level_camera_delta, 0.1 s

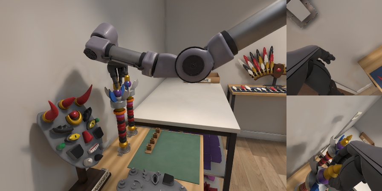R -129 154 672, 2 100 0, 12 0 99, 21, tips 9 27 124, 22 65 125, 5 62 124, -12 43 55, -28 40 50. L -322 219 -53, 0 100 0, 94 0 -34, 96, tips 15 12 123, 26 -105 124, 5 -106 125, -16 -106 122, -40 -102 103. Base. Camera 500, -2 30 95, 100 6 0

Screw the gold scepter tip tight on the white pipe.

R497500500500500499501t501500500i500500499m500500499r500500500l500500500 L499499500 B500500500
